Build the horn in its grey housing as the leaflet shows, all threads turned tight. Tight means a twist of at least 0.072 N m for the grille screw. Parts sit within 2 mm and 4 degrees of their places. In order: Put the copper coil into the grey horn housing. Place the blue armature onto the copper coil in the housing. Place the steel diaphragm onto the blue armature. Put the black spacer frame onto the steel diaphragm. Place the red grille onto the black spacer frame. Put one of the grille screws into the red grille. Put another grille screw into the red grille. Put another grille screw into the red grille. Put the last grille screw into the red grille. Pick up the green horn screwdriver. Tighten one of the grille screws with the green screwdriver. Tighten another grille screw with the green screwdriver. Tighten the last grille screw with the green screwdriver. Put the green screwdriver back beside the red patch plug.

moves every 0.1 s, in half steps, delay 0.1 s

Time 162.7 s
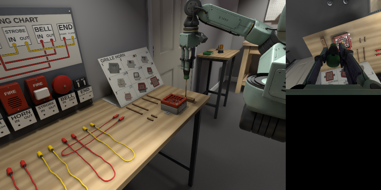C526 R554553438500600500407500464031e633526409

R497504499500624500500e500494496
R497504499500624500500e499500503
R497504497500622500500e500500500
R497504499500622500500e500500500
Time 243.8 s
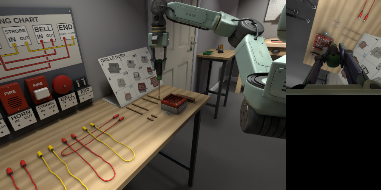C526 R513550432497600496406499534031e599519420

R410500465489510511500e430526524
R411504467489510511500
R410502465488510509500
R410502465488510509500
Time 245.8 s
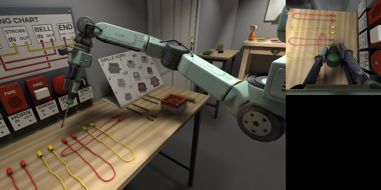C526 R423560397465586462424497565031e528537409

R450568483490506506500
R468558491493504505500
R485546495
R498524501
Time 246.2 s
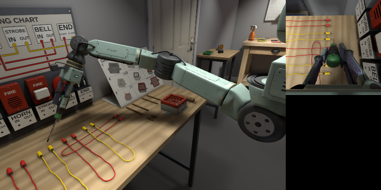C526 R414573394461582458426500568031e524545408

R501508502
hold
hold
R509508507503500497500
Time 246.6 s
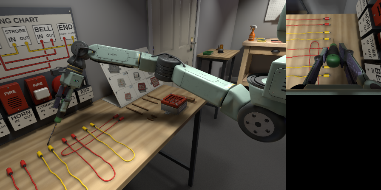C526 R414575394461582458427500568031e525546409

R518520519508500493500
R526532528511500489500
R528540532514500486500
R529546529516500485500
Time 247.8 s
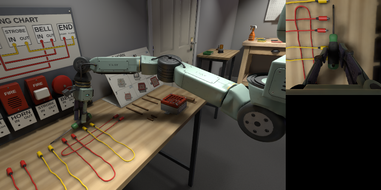C526 R425600406482597481427500568032e526547410

R504528505508500493500
R503520503
hold
hold
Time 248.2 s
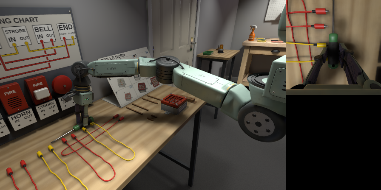C526 R425603406485598485427499568032e525548409

hold
hold
R498502501500500500500
hold
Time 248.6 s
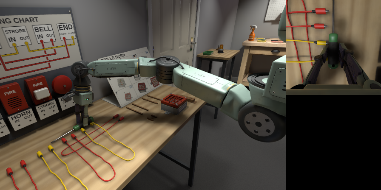C526 R425603406485598485427499568032e525548409

hold
hold
R500500500
hold
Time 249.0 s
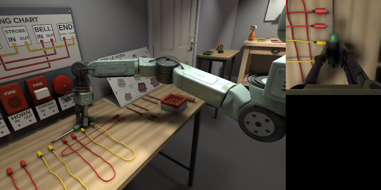C526 R425603406485598485427499568032e525548409

hold
hold
R500500500500500500513
hold
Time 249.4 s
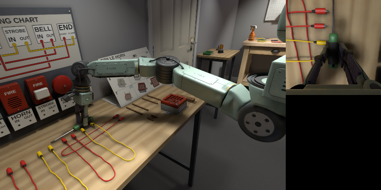C526 R425603406485598485427499568032e525547409

hold
hold
hold
R500494500499500498500
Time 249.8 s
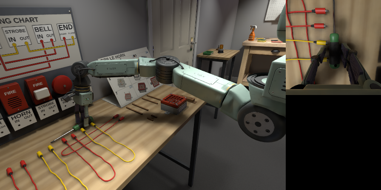C526 R425603406485598485427499568045e525547409

R503484501
R506464498503500501500
R512446497507502506535
R523432493513502516500
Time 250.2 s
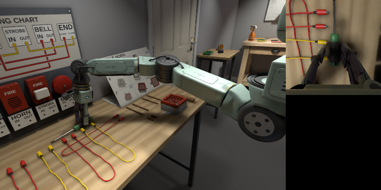C526 R426598406485598486427498568045e526544409

R539430489521504526500
R551430482526504533500e608442549
R556432478529504534500e603470547
R556432478529504534500e591496543
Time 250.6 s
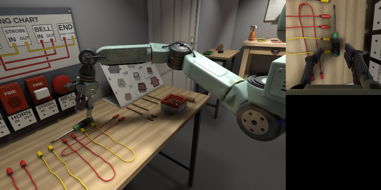C526 R434584403466594502431474568073e546533419

R552434479528504532500e574506535
R543444483524504527500e553514526
R532458487517504521500e536508516
R517478493509502512500e520502507
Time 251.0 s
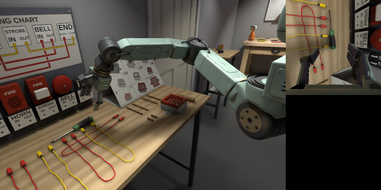C526 R445570399446581521443446562080e559534425

hold
R501500497
hold
hold
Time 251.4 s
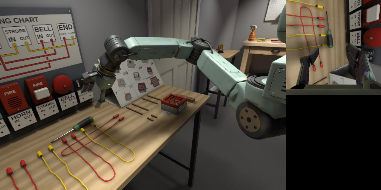C526 R446569399445580522444444561080e560534425

hold
hold
hold
hold
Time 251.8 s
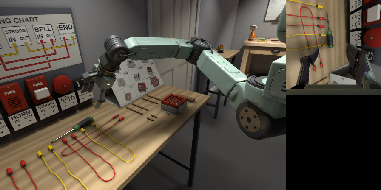C526 R446569399445580522444444561080e560534425

hold
hold
hold
hold
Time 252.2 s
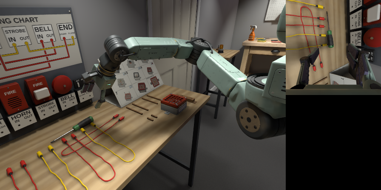C526 R446569399445580522444444561080e560534425

done
